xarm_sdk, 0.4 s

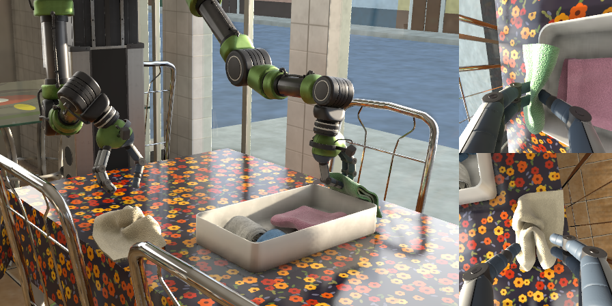R 502 -229 903, 31 0 -95, 0 -100 0, 46, tips 0 -32 146, 12 31 146, -12 31 147. L 723 267 887, 0 49 -87, 0 -87 -49, 4, tips 0 10 144, 12 -11 146, -12 -11 146. Base. Camera 1882 -880 1391, -79 55 -26, 57 82 2
right.set_servo_cartesian([501.5, -228.9, 903.0, 180.0, -18.0, -0.1])
right.set_gripper_position(311)
right.move_thumb(0.0, -32.2, 145.7)
right.move_index(11.5, 30.8, 146.3)
right.move_middle(-11.5, 31.2, 146.5)
left.set_servo_cartesian([722.6, 266.7, 887.3, -150.4, -0.1, 0.0])
left.set_gripper_position(29)
left.move_thumb(0.0, 10.5, 144.1)
left.move_index(11.5, -11.2, 146.4)
left.move_middle(-11.5, -10.6, 146.0)
base.move(0.0, 0.0, 0.0)

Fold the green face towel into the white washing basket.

right.set_servo_cartesian([501.5, -228.8, 903.0, 180.0, -18.0, -0.1])
right.move_thumb(0.0, -32.5, 145.6)
right.move_index(11.5, 30.9, 146.2)
right.move_middle(-11.5, 31.3, 146.5)
left.set_servo_cartesian([722.8, 263.8, 887.4, -150.0, -0.2, 0.1])
left.set_gripper_position(0)
left.move_thumb(0.0, -14.5, 129.9)
left.move_index(11.5, 9.7, 136.3)
left.move_middle(-11.5, 9.5, 136.1)
base.move(0.1, 0.0, 0.0)
